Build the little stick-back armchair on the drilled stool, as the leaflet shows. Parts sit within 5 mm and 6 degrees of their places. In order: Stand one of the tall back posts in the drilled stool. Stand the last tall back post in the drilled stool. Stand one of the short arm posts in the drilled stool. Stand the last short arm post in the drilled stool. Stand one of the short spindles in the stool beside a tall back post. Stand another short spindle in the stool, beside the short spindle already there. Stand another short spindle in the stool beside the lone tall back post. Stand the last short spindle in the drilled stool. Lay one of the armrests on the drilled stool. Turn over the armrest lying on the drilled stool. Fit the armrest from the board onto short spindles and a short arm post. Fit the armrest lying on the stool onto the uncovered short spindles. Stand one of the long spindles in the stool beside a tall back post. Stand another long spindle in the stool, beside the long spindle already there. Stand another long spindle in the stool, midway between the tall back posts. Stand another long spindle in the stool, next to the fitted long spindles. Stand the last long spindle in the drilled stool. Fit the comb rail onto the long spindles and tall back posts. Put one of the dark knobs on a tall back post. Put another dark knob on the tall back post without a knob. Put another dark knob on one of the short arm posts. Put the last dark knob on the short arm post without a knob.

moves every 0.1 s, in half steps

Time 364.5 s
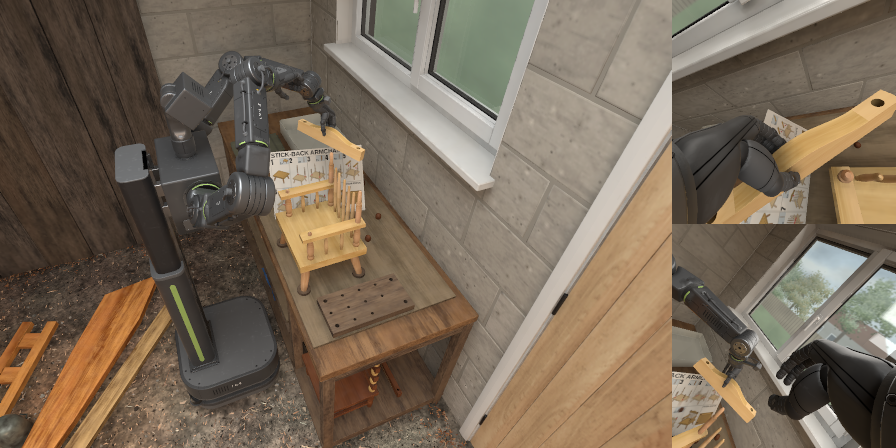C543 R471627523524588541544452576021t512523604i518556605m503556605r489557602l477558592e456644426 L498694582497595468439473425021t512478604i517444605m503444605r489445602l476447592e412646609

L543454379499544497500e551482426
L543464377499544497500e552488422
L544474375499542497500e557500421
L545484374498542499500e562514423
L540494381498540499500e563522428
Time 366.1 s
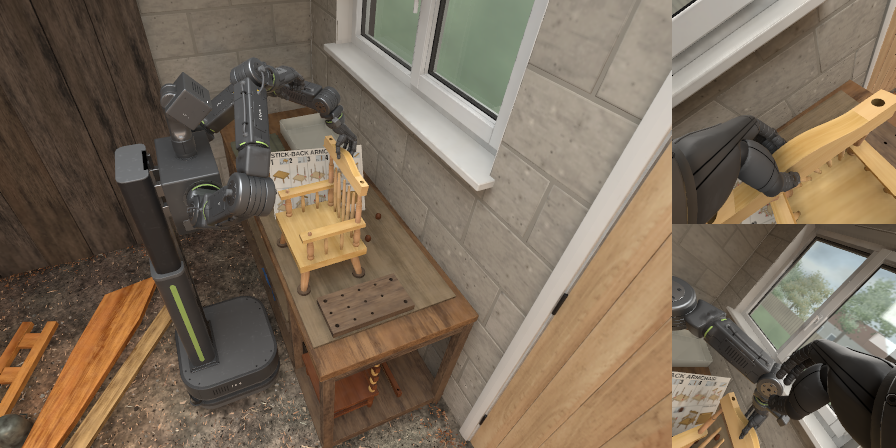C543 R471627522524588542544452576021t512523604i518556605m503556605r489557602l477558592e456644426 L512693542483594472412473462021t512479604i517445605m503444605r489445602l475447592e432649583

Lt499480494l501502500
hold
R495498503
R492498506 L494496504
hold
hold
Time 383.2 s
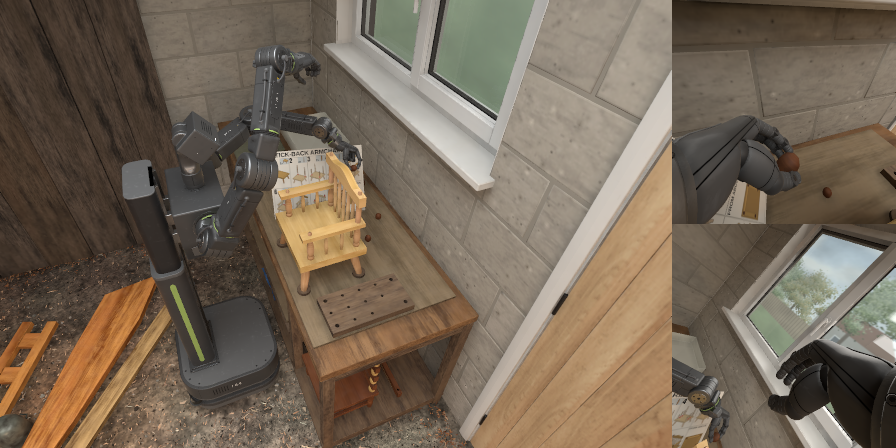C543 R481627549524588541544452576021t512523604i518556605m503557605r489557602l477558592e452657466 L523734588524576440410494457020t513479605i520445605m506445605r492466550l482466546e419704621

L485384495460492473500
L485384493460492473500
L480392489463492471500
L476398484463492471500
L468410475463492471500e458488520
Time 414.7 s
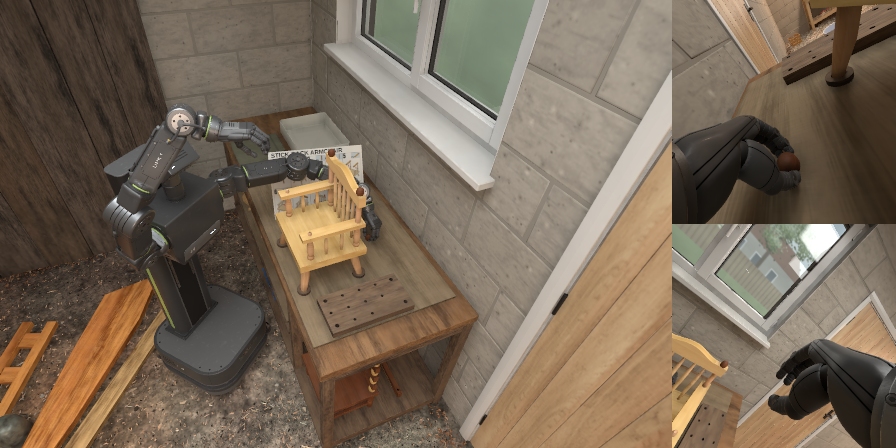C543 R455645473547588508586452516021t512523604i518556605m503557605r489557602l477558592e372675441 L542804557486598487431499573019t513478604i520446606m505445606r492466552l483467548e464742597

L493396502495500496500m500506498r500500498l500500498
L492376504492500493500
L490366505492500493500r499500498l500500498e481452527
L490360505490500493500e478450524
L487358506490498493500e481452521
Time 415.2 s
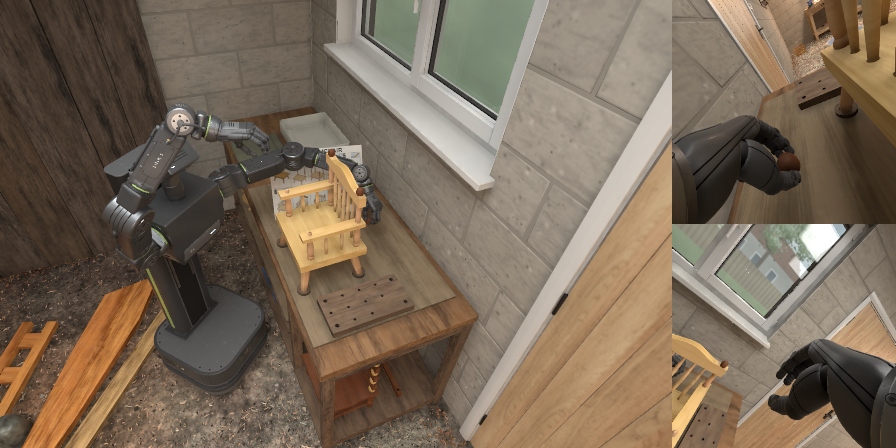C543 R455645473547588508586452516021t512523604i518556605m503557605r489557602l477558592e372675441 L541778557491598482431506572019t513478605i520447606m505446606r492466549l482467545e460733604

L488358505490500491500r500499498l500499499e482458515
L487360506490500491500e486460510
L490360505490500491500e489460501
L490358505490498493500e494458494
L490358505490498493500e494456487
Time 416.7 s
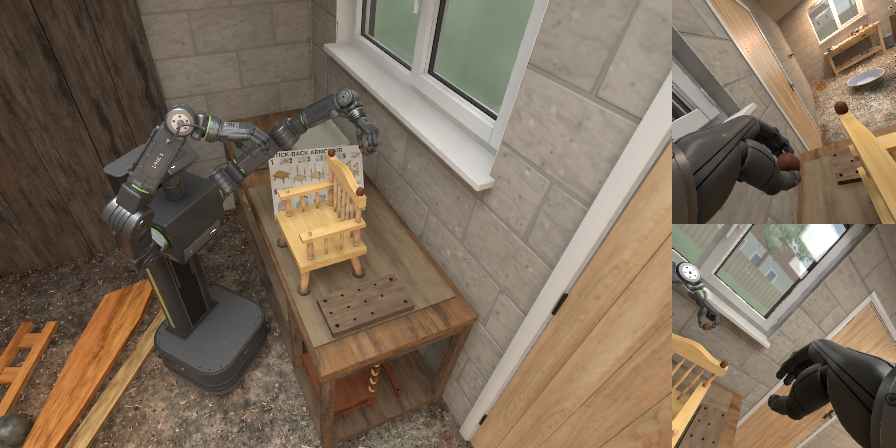C543 R455645473547588508586452516021t512523604i518556605m503557605r489557602l477558592e372674440 L530693553508593464433531567019t513478605i520447605m505446605r492465547l482465543e453702595

L408470399501498503500
L406484394503498503500
L406488392503498505500e478480510
L405488390503498505500e480474498
L405488390503498505500e481468488
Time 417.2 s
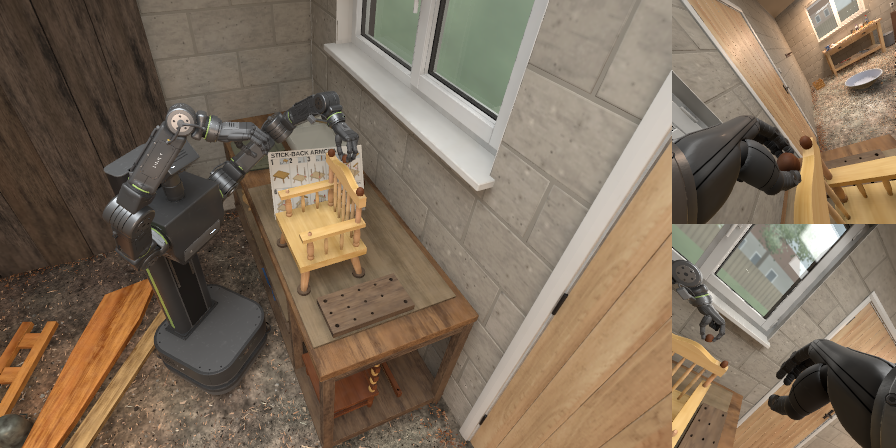C543 R455645473547588508586452516021t512523604i518556605m503557605r489557602l477558592e372675441 L512689531506594467430528566019t513478605i520447605m505446605r492465547l482465543e447698600

L404490392505500504500t499490497i499504499m500505498r500499500e484464478
L406496392505500504500e486462470
L412514394506500506500e490466465
L420534397508500509500e495472463
L436568410511502512500e504484468
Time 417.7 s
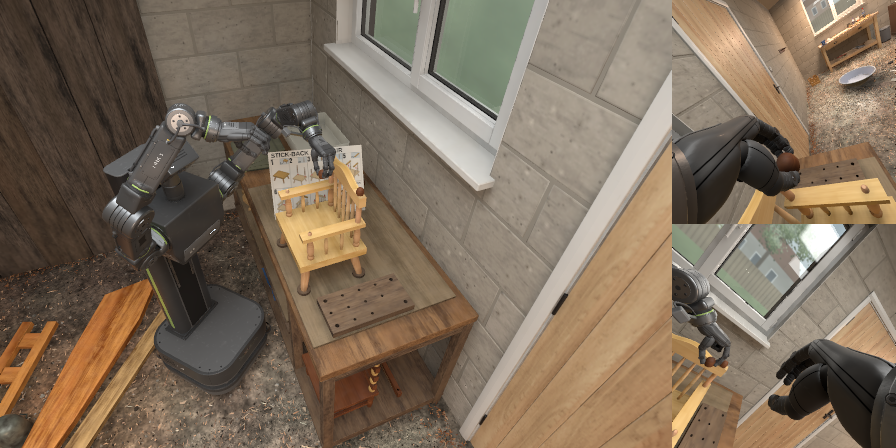C543 R455645473547588508586452516021t512523604i518556605m503557605r489557602l477558592e372675441 L494689511504595470429524567019t512478604i520447605m505445606r492464547l482465543e444691594

L453594424512504514500e513496473
L470616442514506515500e522510478
L481628454516506516500t501491498m500506498e528518479
L487630462516506516500e530522478
L490628465514506515500e531522474
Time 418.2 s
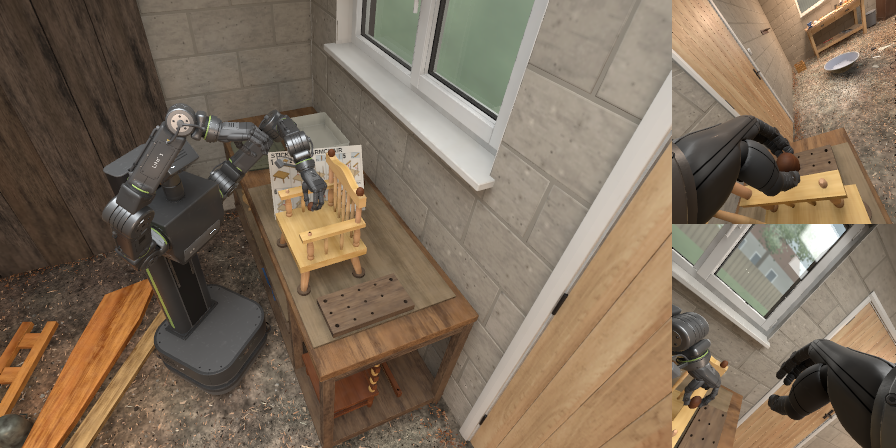C543 R455645473547588508586452516021t512523604i518556605m503557605r489557602l477558592e372674441 L486714496492598482430508571019t512478604i520447605m505445606r492464547l482465543e448692589

L491610474511506512500e526520479
L493586483
L494552492503502503500
hold
hold
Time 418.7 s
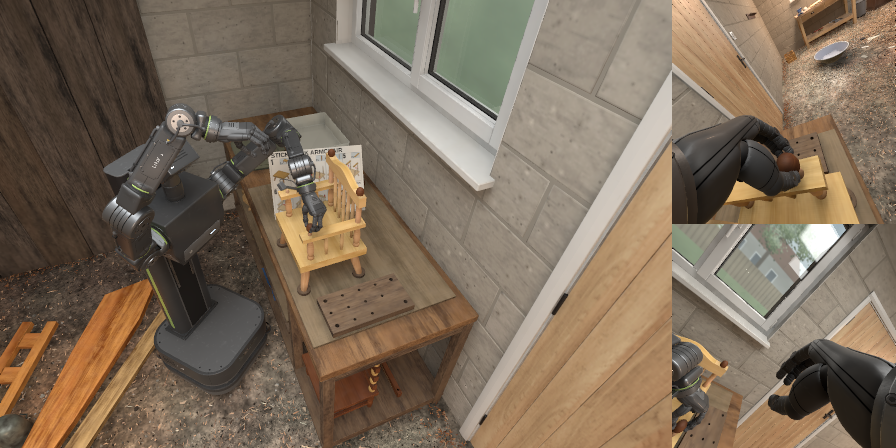C543 R455645473547588508586452516021t512523604i518556605m503557605r489557602l477558592e372674441 L485731492486598487431500573019t512478604i520447605m505445606r492464547l482465543e452695587

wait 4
L499500502
hold
hold
hold
Lt502490498
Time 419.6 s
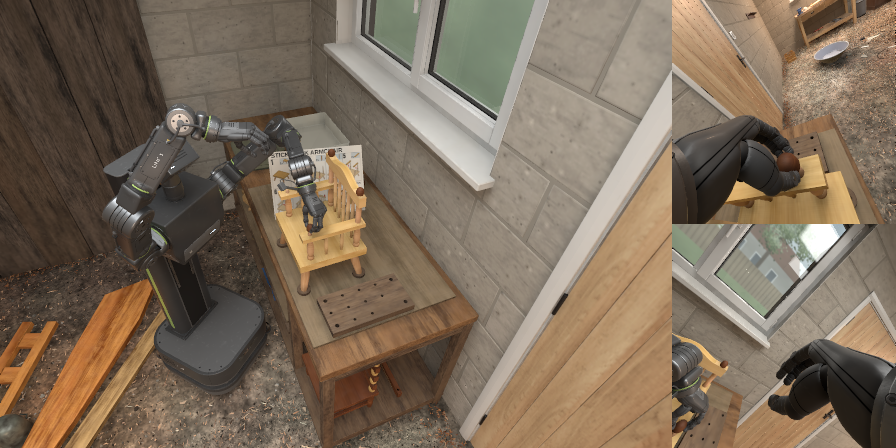C543 R455645473547588508586452516021t512523604i518556605m503557605r489557602l477558592e372675441 L485731492486598487431500573019t512478604i520447605m505445606r492464547l482465543e452696587

hold
hold
L494502500
L492506499
L494514500
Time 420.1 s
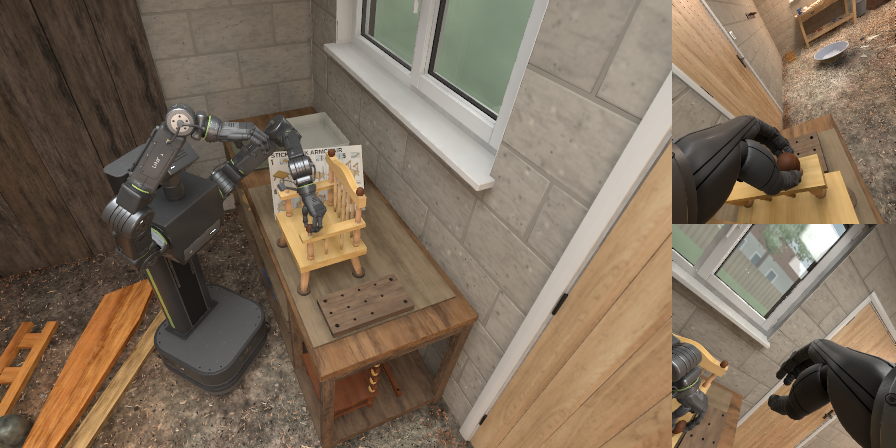C543 R455645473547588508586452516021t512523604i518556605m503557605r489557602l477558592e372675441 L485732492486598487431500573019t514478604i520447605m505446605r492464547l482465543e452696587

L496520501
L498522499
L498522499
L498516499
hold
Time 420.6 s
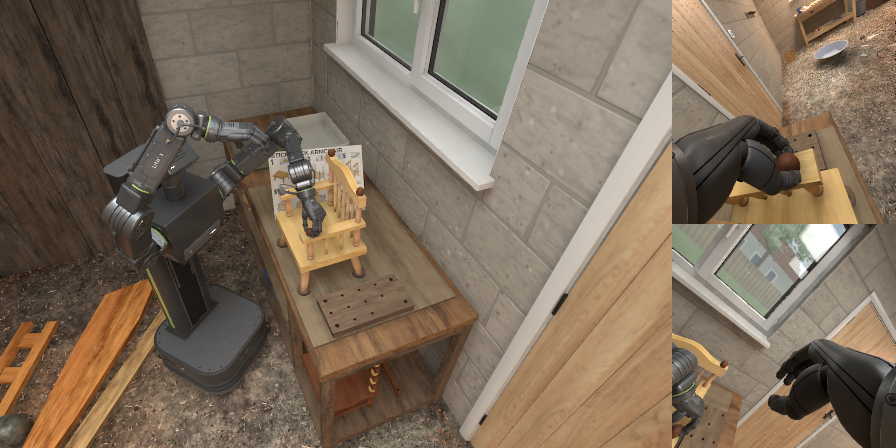C543 R455645473547588508586452516021t512523604i518556605m503557605r489557602l477558592e372675441 L484736492486598487431500573019t514478604i520447605m505446605r492464547l482465543e453697587

Lt499490498
hold
hold
Lt500495499i500502500m500503499
Lt501500500i500499500m500501500
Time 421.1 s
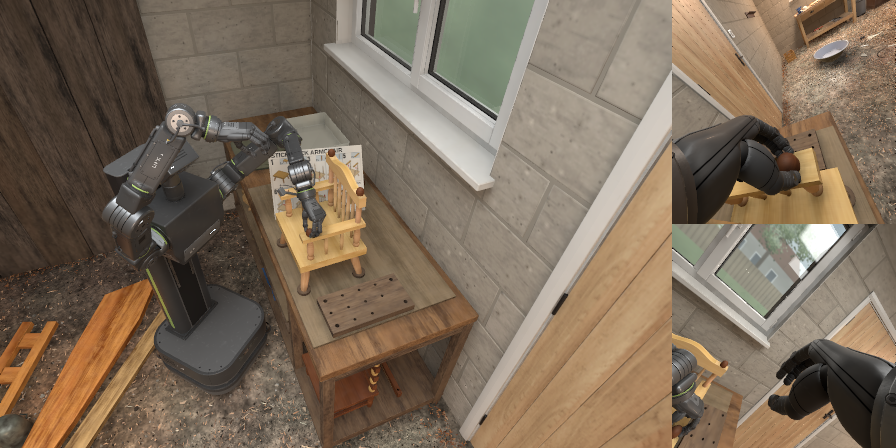C543 R455645473547588508586452516021t512523604i518556605m503557605r489557602l477558592e372675441 L484736492486598487431500573019t513478605i520447605m505446605r492464547l482465543e453697587

Lt501501500m500499500
Lt500501500i500498500m500498500
Lt500502500i500498500m500497500
Lt500503500i500497500m500496500
Lt500505500i500493500m500492500r500501503l500500502
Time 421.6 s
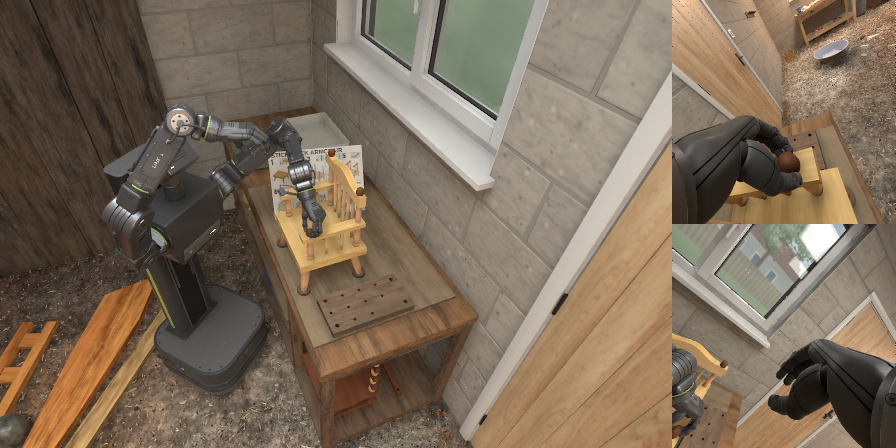C543 R455645473547588508586452516021t512523604i518556605m503557605r489557602l477558592e372675441 L484736492486598487431500573025t513481605i520444605m505443605r492464547l482465543e453697587

Lt499503500m500491500l500501503
Lm500492500r500502506l500502505
hold
L497490501t500503500i500497500m500495500r500500503l500500502
L496474501m500497500r500500502l501500501
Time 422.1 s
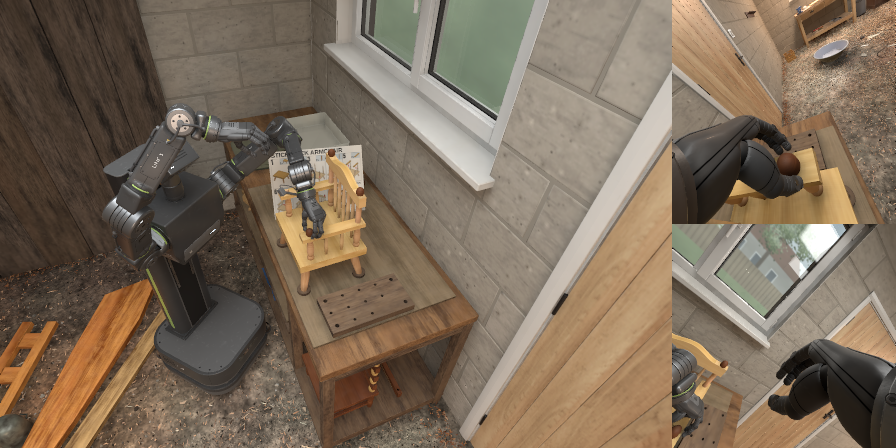C543 R455645473547588508586452516021t512523604i518556605m503557605r489557602l477558592e372675441 L484736492486598487431500573036t513484605i520437605m505433605r492466553l482467548e453697587

L496458507m500501500r500500502l501500502
L492448518m500503500e487488508
L489448541e482494530
L484454570e476504555
L481460593e474518574
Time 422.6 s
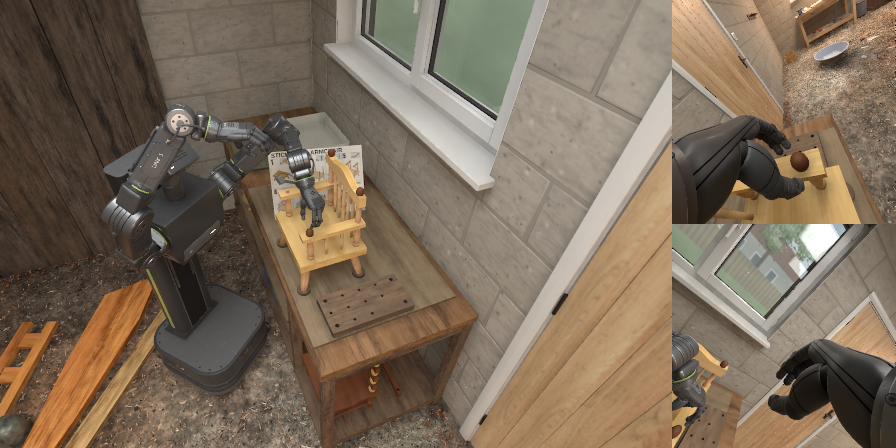C543 R455645473547588509586452516021t512523604i518556605m503557605r489557602l477558592e372674441 L483728496486598487431500573039t513487605i520435605m505434605r492466555l482467550e450696592

L479464605e472526581
L480470594e473528571
L483478572
L488488544
L493494521
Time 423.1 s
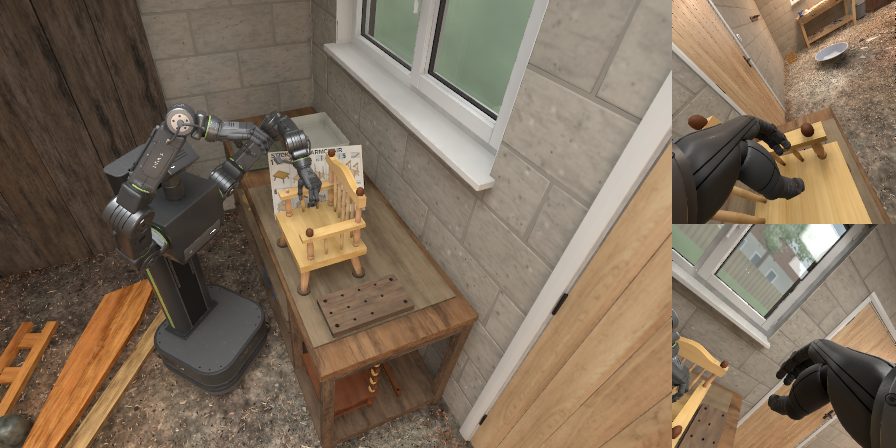C543 R455645473547588508586452516021t512523604i518556605m503557605r489557602l477558592e372675441 L480721516487598487431501573039t513487605i520435605m505435605r492466555l482467550e444701606

hold
hold
hold
B499501501
B495506509
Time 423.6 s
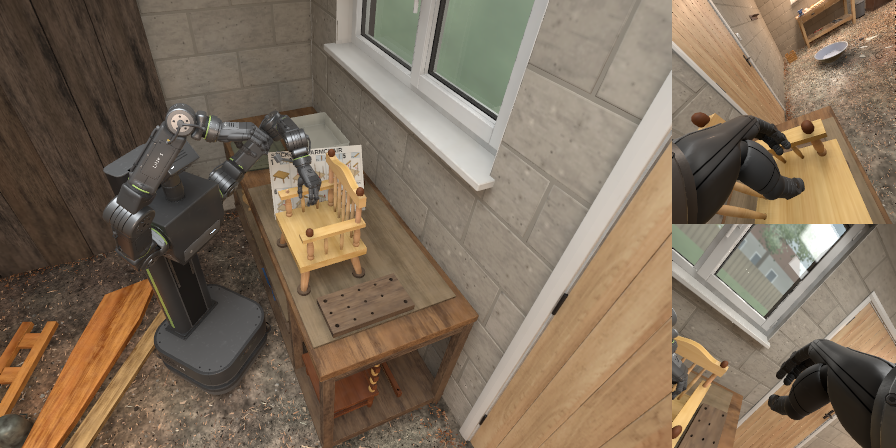C543 R455645473547588509586452516021t512523604i518556605m503557605r489557602l477558592e372675441 L480721517486598487431500573039t513487605i520435605m505435605r492466555l482467550e444701607

B488515525
B479526543
B471534557
B467539565
B465541568
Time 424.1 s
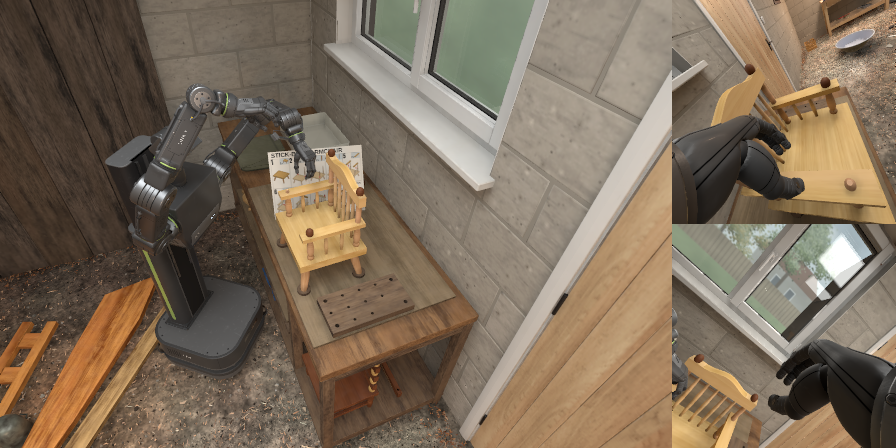C543 R457645508545588516583452530021t512523604i518556605m503557605r489557602l477558592e380674462 L474721555489598485421500561039t513487605i520435605m505435605r492466555l482467550e425701637

B467539564
B471534556
B478525543
B487515527
hold
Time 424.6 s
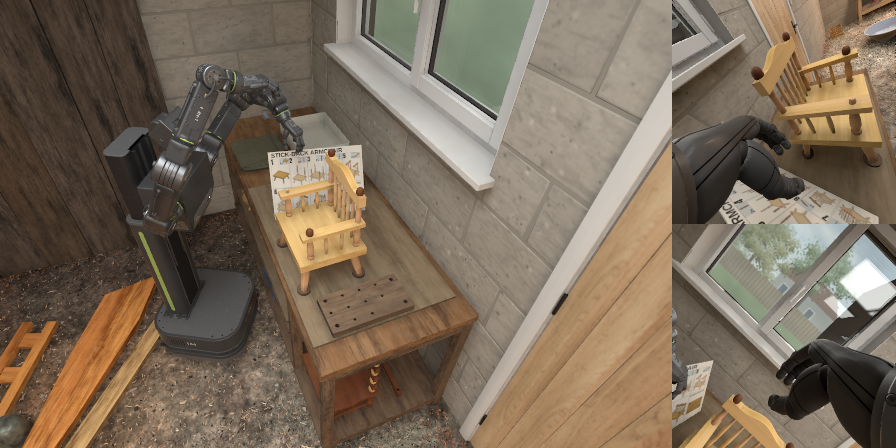C543 R452644547542588524576452545021t512523604i518556605m503557605r489557602l477558592e386675487 L460721597492598483411500545039t513487605i520435605m505435605r492466555l482467550e398701667

hold
L502500494
hold
hold
hold
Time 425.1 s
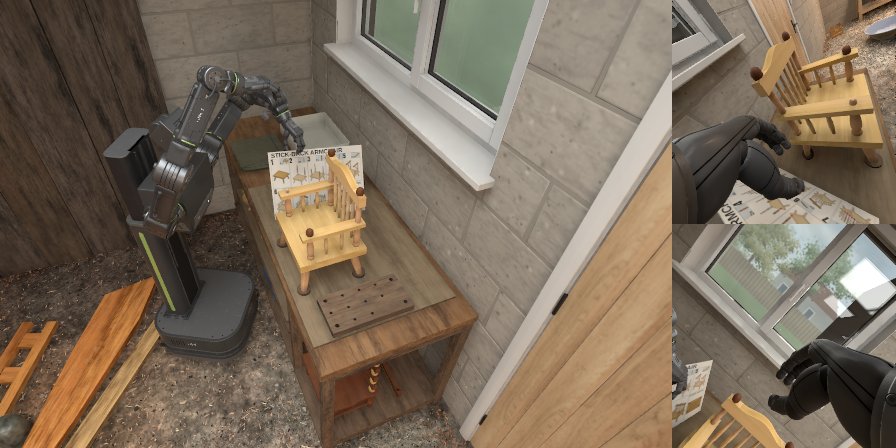C543 R452645546542588524576452544021t512523604i518556605m503557605r489557602l477558592e386675487 L461721596492598483411500545039t513487605i520435605m505435605r492466555l482467550e397701668

hold
hold
hold
hold
hold
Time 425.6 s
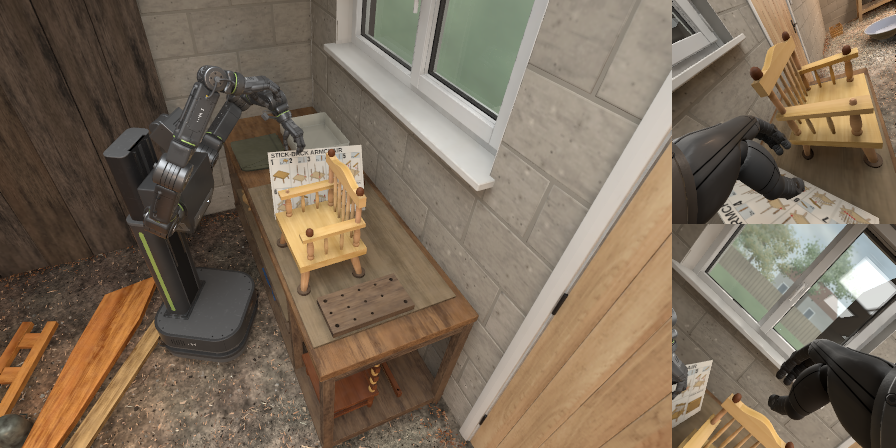C543 R453645546542588524576452544021t512523604i518556605m503557605r489557602l477558592e386675487 L461721595492598483411500545039t513487605i520435605m505435605r492466555l482467550e397701668

L506498514503502497500i500499500
L517496531506504496500
L536496560511506491500
L551498583514508488500
L560498601518510485500e500522513
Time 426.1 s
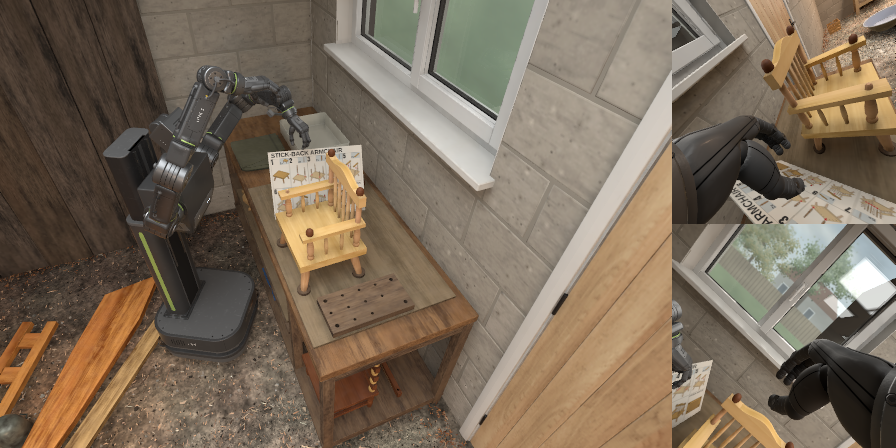C543 R453645546542588524576452544021t512523604i518556605m503557605r489557602l477558592e386675487 L468721606496599490413502549039t513487605i520434605m505435605r492466555l482467550e398704669

L564500609518510483500e501518511
L566498609521510481500
L566498609521510481500
L566498609521512481500
L565500611521512481500
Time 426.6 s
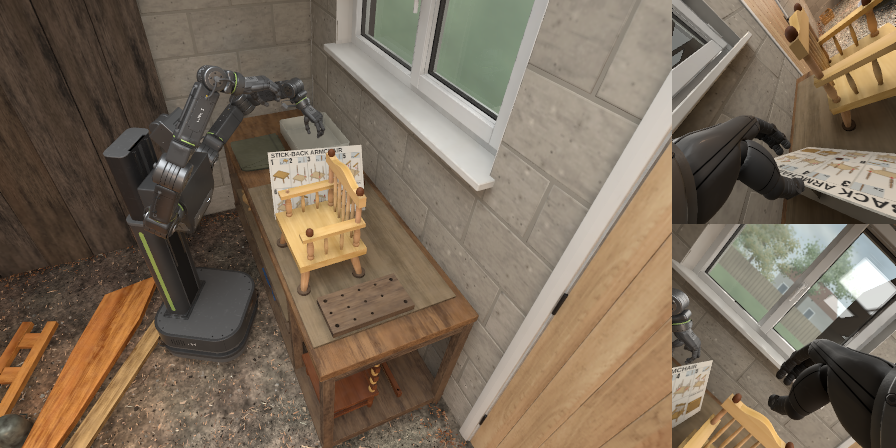C543 R453645546542588524576452544021t512523604i518556605m503557605r489557602l477558592e386675487 L483721630508600503418505556039t513487605i520434605m505435605r492466555l482467550e399708671

L567500612521512481500e516508495
L568502610521510481500
L570512604523510480500
L572528597524512478500
L575550581526514477500
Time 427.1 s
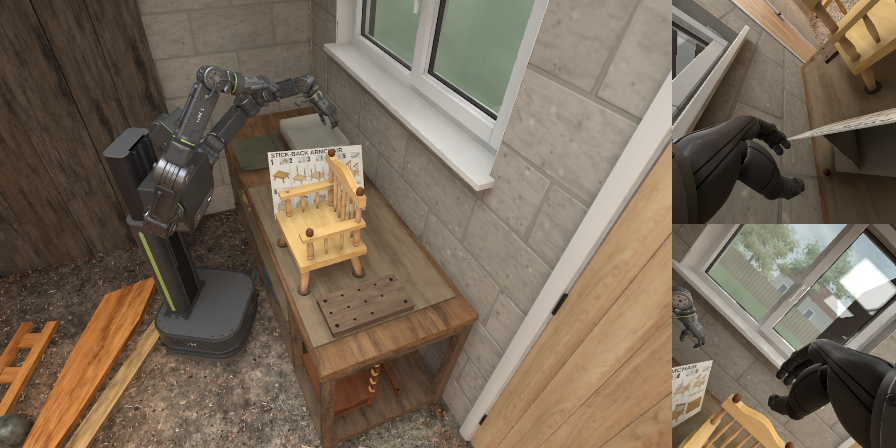C543 R453645546542588524576452544021t512523604i518556605m503557605r489557602l477558592e386675487 L498724653522596516424507564039t513487605i520434605m505435605r492466555l482467550e404711670

L577570562526514477500
L574590538526514477500e529534495
L568604517524512478500e526538498
L563612501521512479500e524538497
L557618491521512481500
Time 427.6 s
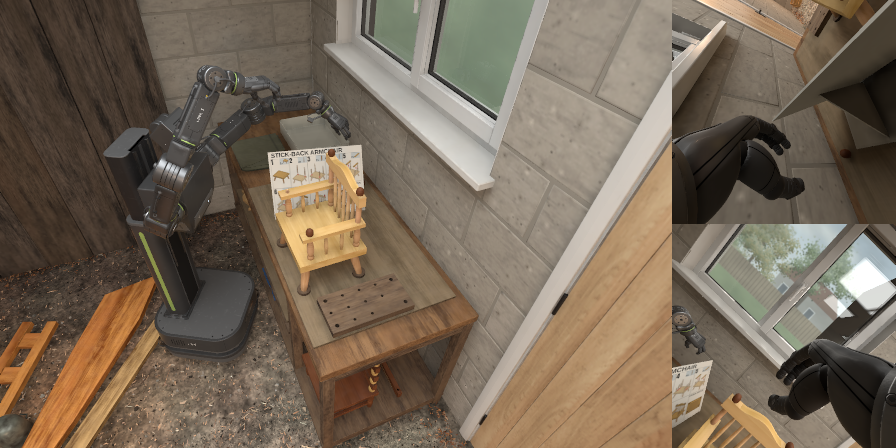C543 R453645546542588524576452544021t512523604i518556605m503557605r489557602l477558592e386675487 L513742660537589528431506572039t513487605i520434605m505435605r492466555l482467550e410718669

L555620486521512481500
L554622484521512481500
L554620482519512481500
L554622482519512481500
L556620482519512481500
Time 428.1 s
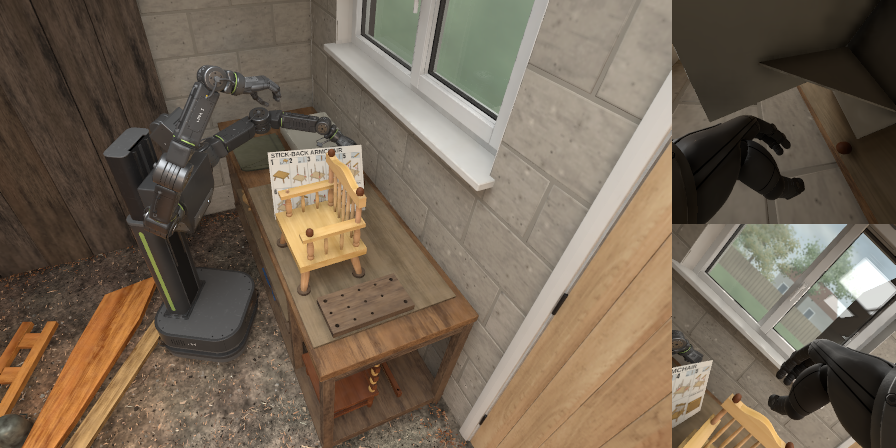C543 R453645546542588524576452544021t512523604i518556605m503557605r489557602l477558592e386675487 L527770658551577537438503579039t513487605i520434605m505435605r492466555l482467550e416728666

L555622484519512481500e546566460
L555618484519512481500
L551614485519510481500
L538598487515508486500
L522578490509504490500
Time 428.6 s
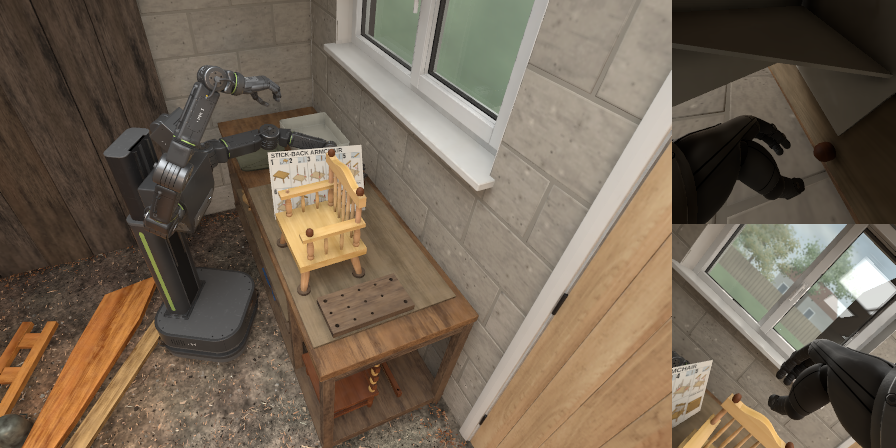C543 R453645546542588524576452544021t512523604i518556605m503557605r489557602l477558592e386675487 L538793656563566542445500583039t513487605i520434605m505435605r492466555l482467550e426744657

L509546492
L501522496
hold
hold
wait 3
L497496497
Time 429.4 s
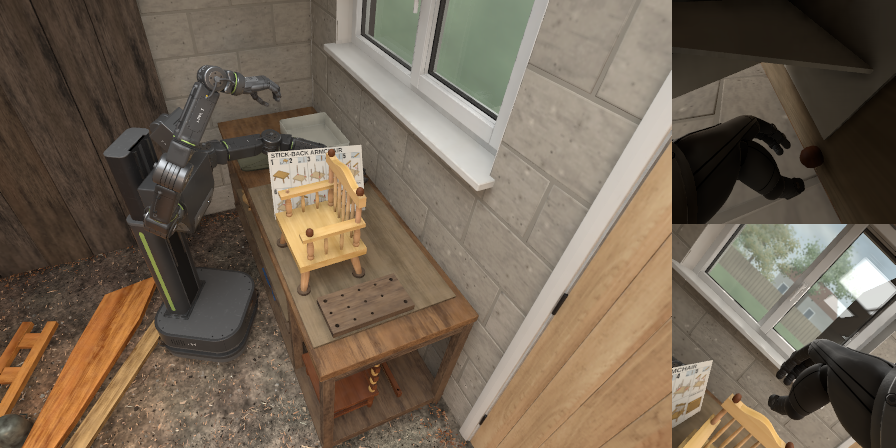C543 R453645546542588524576452544021t512523604i518556605m503557605r489557602l477558592e386675487 L539798656564565542445500583039t513487605i520434605m505435605r492466555l482467550e427750655

hold
L497496497
L497496497
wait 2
L497510497
L497524497
L497538497
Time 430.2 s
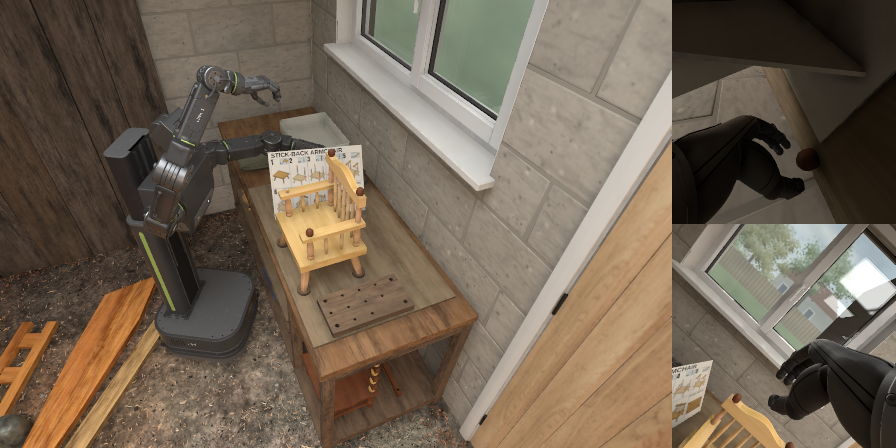C543 R453645546542588524576452544021t512523604i518556605m503557605r489557602l477558592e386675487 L539800655564565542445500584039t513487605i520434605m505435605r492466555l482467550e428751654

L497538497
L495528496
hold
hold
Lt500497500i500503500m500502500
Lt500495500i500505500m500505500
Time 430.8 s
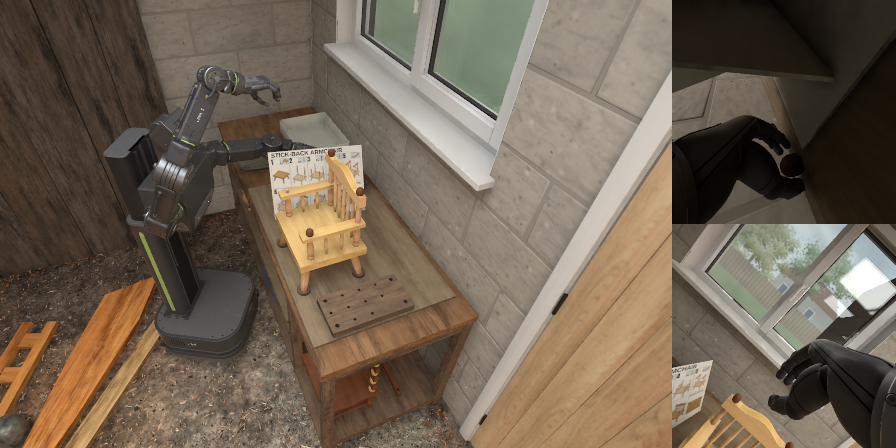C543 R453645546542588524576452544021t512523604i518556605m503557605r489557602l477558592e386675487 L539805655564565542445500583039t513486605i520435605m505435605r492466555l482467550e428754653

Lt500495500i500505500
Lt500495500i500505500m500505500
Lt500495500i500505500m500504500
Lt500495500i500505500m500504500
Lt500495500i500505500m500504500
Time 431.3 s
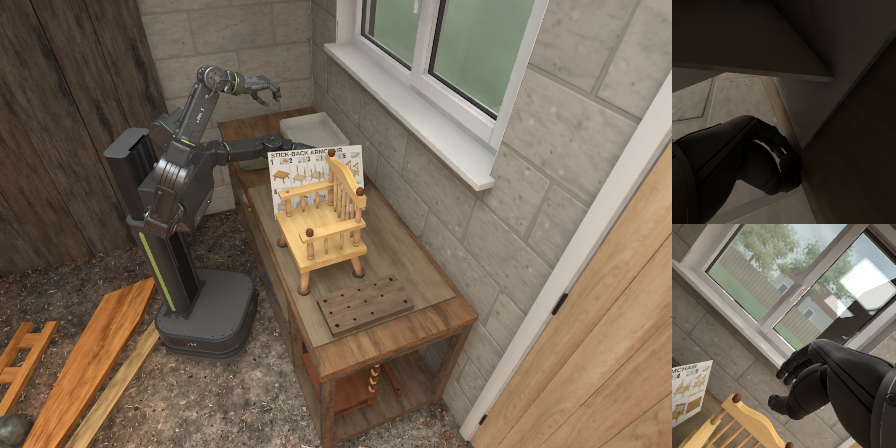C543 R453645546542588524576452544021t512523604i518556605m503557605r489557602l477558592e386675487 L539805655564565542445500583024t513479605i520443605m505442605r492466555l482467550e428754653

Lt500497500i500503500m500504500
Lt500500499i500500499m500502500
Lt500494498i499503499
Lt501489497i499505499m500503499r500500498l500500498
hold
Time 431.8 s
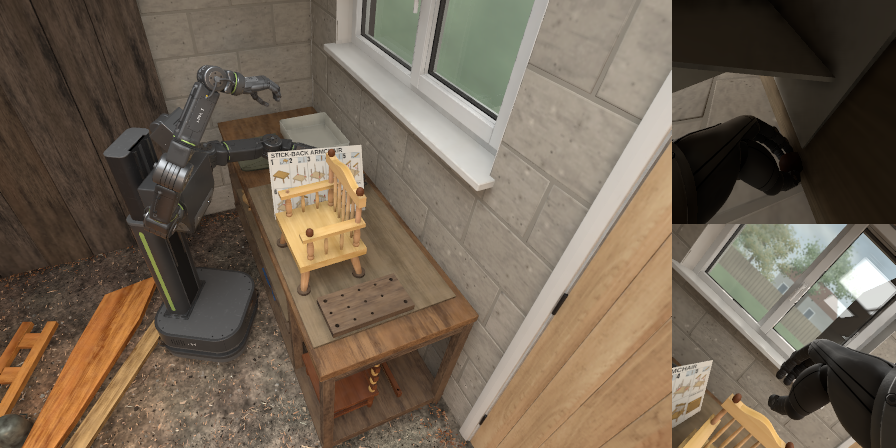C543 R453645546542588524576452544021t512523604i518556605m503557605r489557602l477558592e386675487 L539805655564565542445500583020t513477604i520444605m505444605r492466554l482467549e428754653

L499494497r500500497
L498476499m500504498l501500498
L494454498r500500498
L475430498503502499500r500500498l501500498e480436542
L454414498e462412561
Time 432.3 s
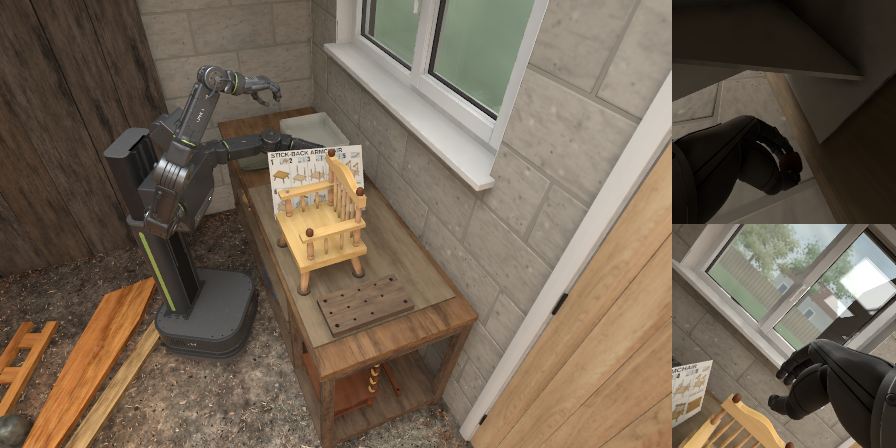C543 R453645546542588524576452544021t512523604i518556605m503557605r489557602l477558592e386675487 L537797655564564542445500584020t513477604i520444606m505444605r492466551l483467546e427750656

L433404500500504500500r500500498l500500498e445398568
L418400499e429408572
L410398499497504501500r500500498l500500498e418434572
L410396499
L410392499
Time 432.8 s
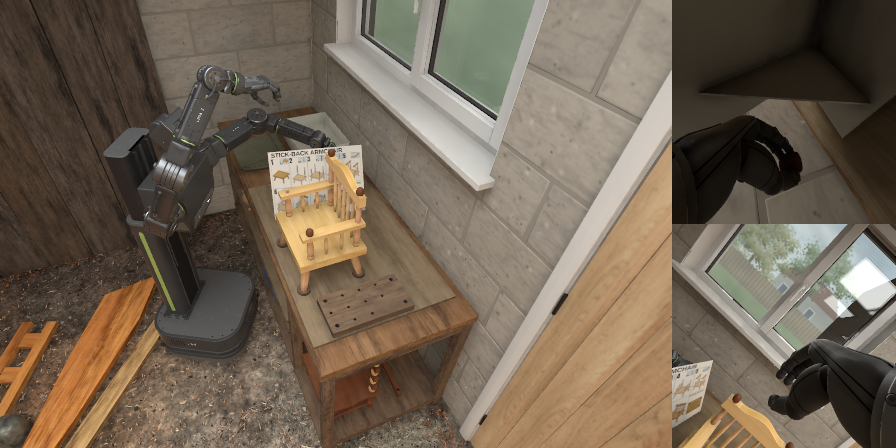C543 R453645546542588524576452544021t512523604i518556605m503557605r489557602l477558592e386675487 L521776655565564540447500585020t513477604i520444606m505444605r492466549l483467544e412732671

L412392499500504500500r499499499l500499499
L412390499
L414392500499504502500
L414390500499504502500
L415392498
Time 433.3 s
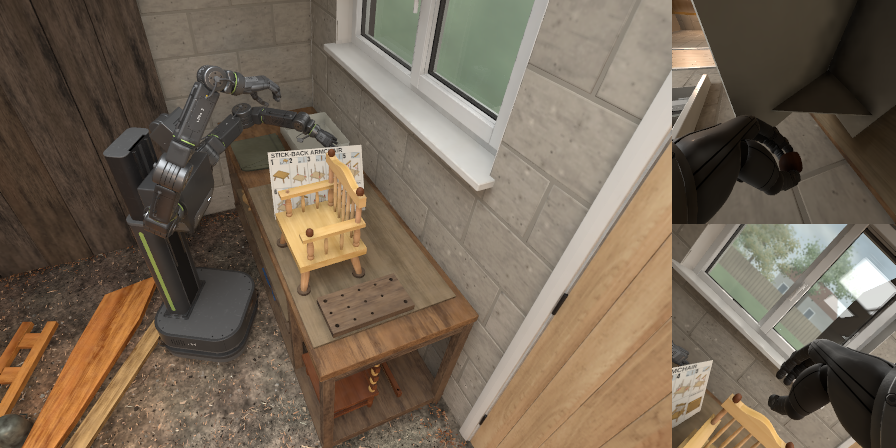C543 R453645546542588524576452544021t512523604i518556605m503557605r489557602l477558592e386675487 L503754656566564539450500586020t513477604i520444606m505444605r491465548l482466543e395731681

L412390493500504500500t500491498r500499499l500499500
L413394485
L414400466500504500500
L416412446500504500500
L425430419502506501500
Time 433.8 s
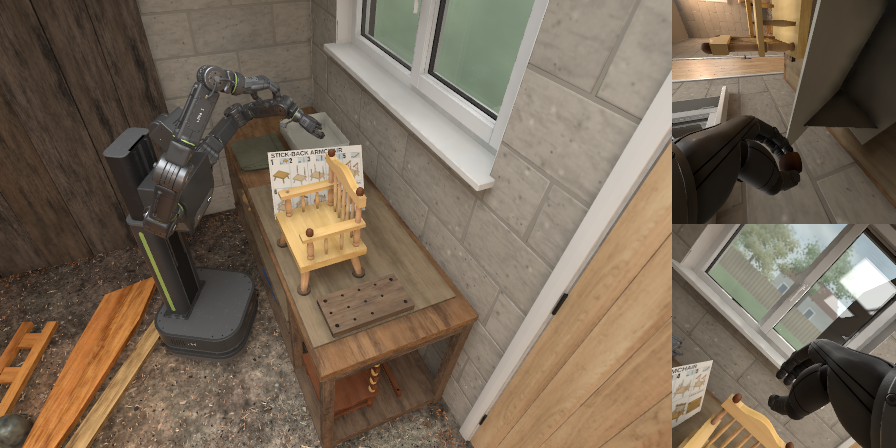C543 R453645546542588524576452544021t512523604i518556605m503557605r489557602l477558592e386675487 L485733649568564537452501588020t512477604i520444606m505444605r491465547l482465543e386733684

L436448398
L450468381501504503500e518460489
L459482371499504502500e526450483
L464492369
L467496368500504500500
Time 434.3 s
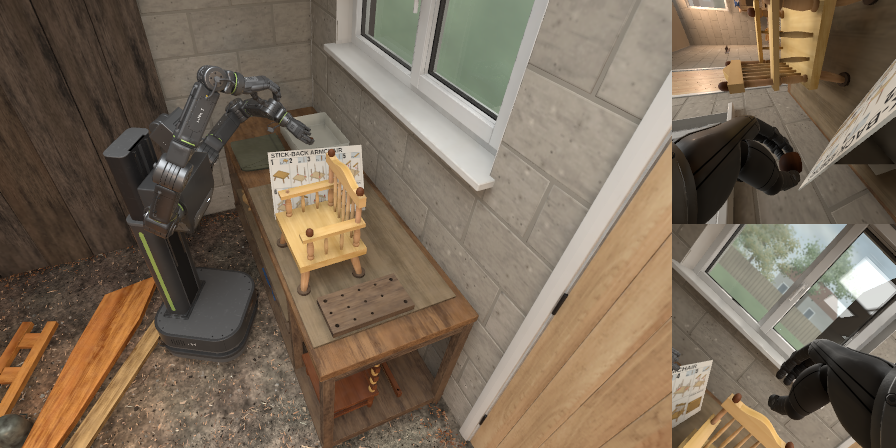C543 R453645546542588524576452544021t512523604i518556605m503557605r489557602l477558592e386675487 L476728624568564536454500589020t512477604i520444606m505444605r491465547l482465543e389725682

L467498368500504500500
L467498368
L467500368498504499500e551428445
L467500366498506499500e552424435
L467498366t502491498r500499500e553424425
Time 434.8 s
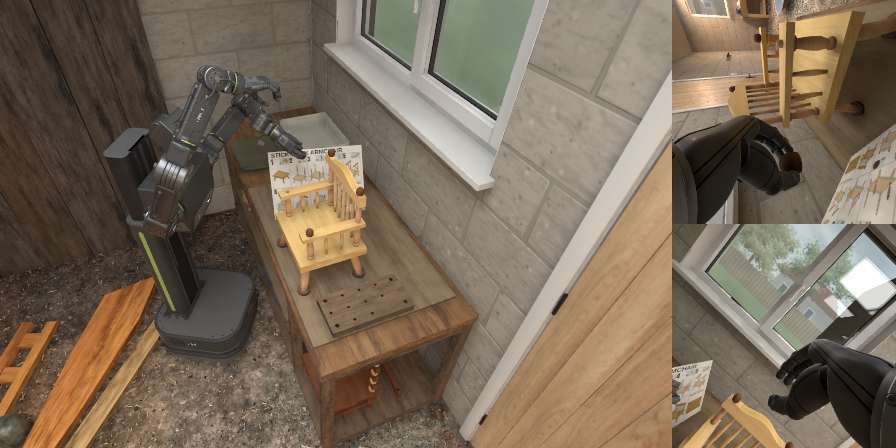C543 R453645546542588524576452544021t512523604i518556605m503557605r489557602l477558592e386675488 L469728596569564534456500590020t512477604i520444606m505444605r491464547l482465543e400711672

L469498368500504500500e557428415
L469500368500504500500e551428405
L469500368500504500500e544426396
L469500368500506500500e537432390
L468498370e535442385
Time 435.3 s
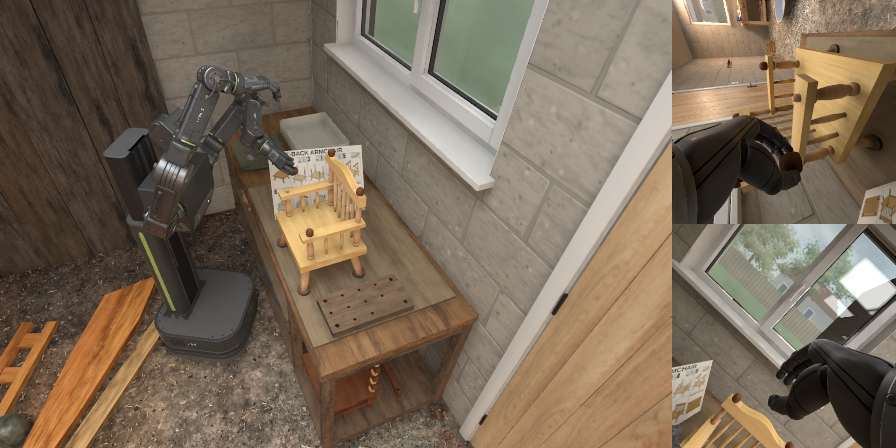C543 R453645546542588524576452544021t512523604i518556605m503557605r489557602l477558592e386675488 L463728568570564532458499591020t513477604i520444606m505444605r492464547l482465543e410695651

L468498376e531454388
L472500390498504499500e527466397
L479506420e519480426
L486512451
L492512479
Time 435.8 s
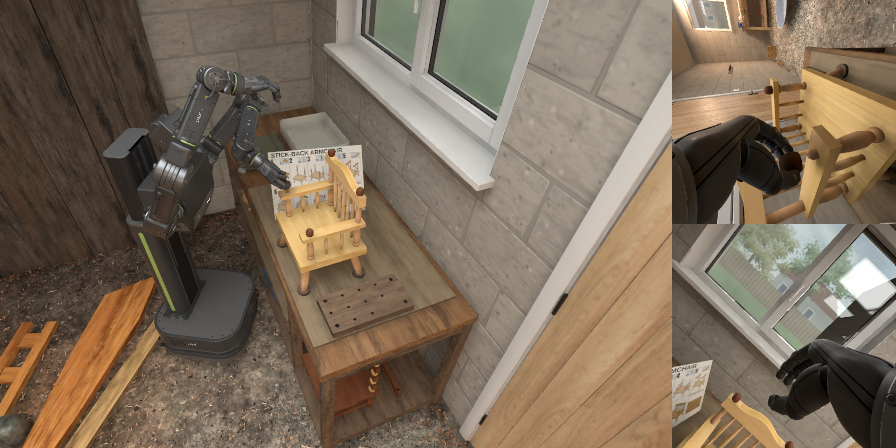C543 R453645545542588524576452544021t512523604i518556605m503557605r489557602l477558592e386675487 L459730549570564531460500592020t513477604i520444606m505444605r492464547l482465543e415687632

hold
L498502499
hold
hold
Lt500492498i499506498
hold
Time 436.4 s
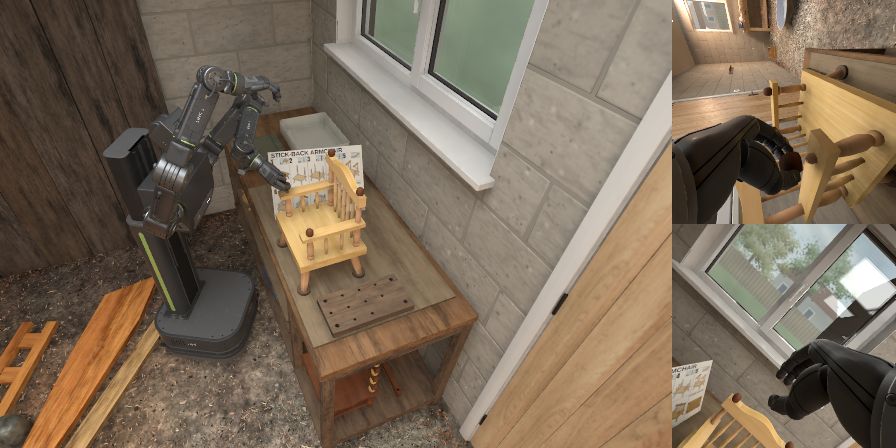C543 R453645545542588524576452544021t512523604i518556605m503557605r489557602l477558592e386675487 L459730549570564530460500592020t513477604i520444605m505444605r492464547l482465543e416687631

L499500504
hold
hold
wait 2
L497504501
L496510501
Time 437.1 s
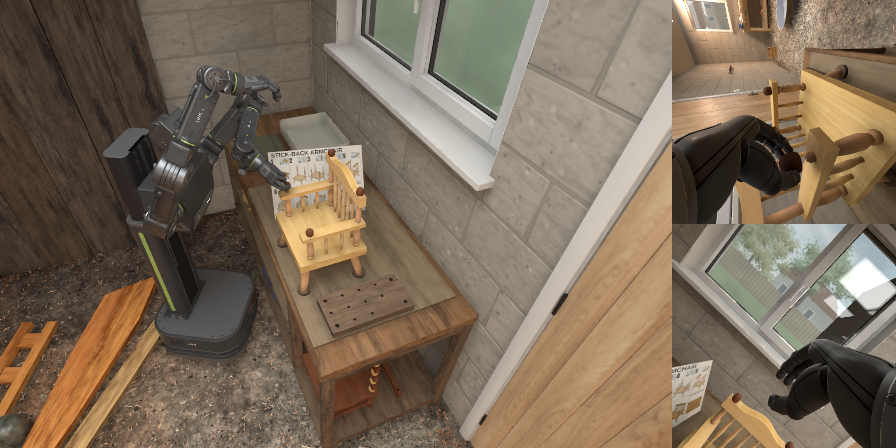C543 R453645545542588524576452544021t512523604i518556605m503557605r489557602l477558592e386675487 L459730549570564530460500592020t513478604i520445605m505444605r492464547l482465543e416688631

L496518501
L496522501
L497524501
L497522501
L497516501
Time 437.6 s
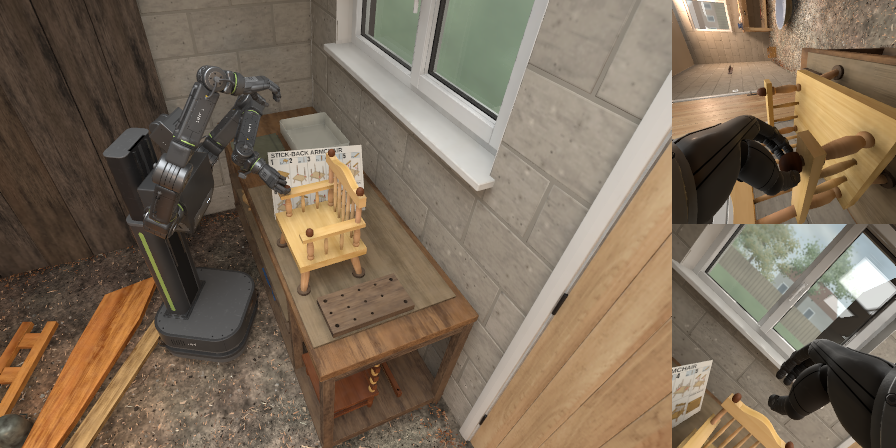C543 R453645545542588524576452544021t512523604i518556605m503557605r489557602l477558592e386675487 L458735549570564530460500592020t513478604i520445605m505444605r492464547l482465543e417689631

L498508499
hold
hold
hold
Lt501495499i500502499m500502499
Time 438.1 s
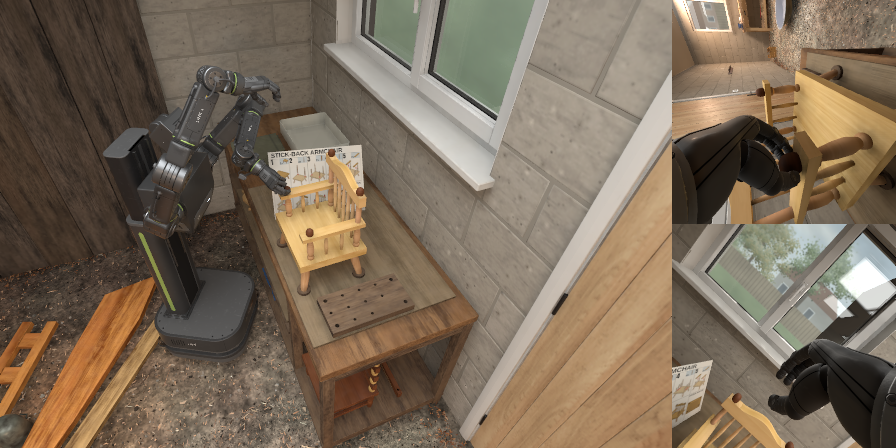C543 R453645545542588524576452544021t512523604i518556605m503557605r489557602l477558592e386675487 L458736549570564530460500592020t512478604i520445605m505445604r492464547l482465543e418689631

Lt500499500i500500501m500500501
Lt500501500i500499500m500499500
Lt500502500i500498500m500498500
Lt500502500i500497500m500497500
Lt500502500i500496500m500497500
